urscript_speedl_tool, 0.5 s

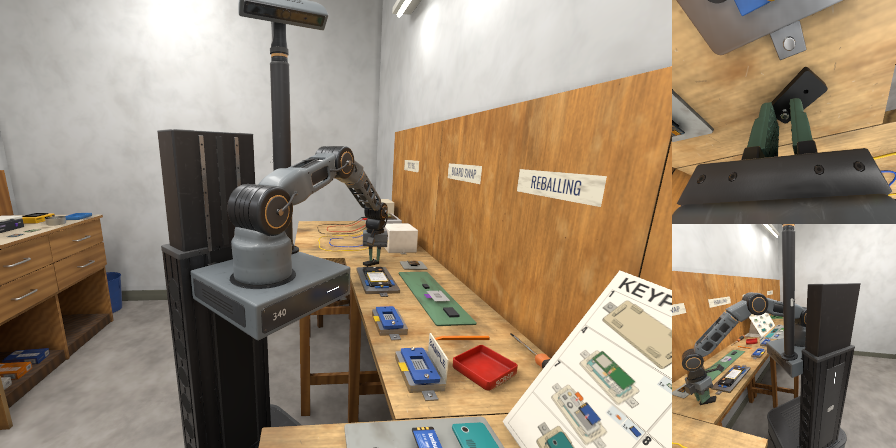R 158 406 1214, 0 100 1, -99 0 10, 17. Base. Camera 434, 0 22 98, 100 -1 0

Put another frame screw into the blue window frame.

speedl(in_tool([0.000, 0.000, 0.001, 0.00, 0.00, 0.00]), a=5)
rq_move(223)
set_base([0.000, 0.000, 0.000])
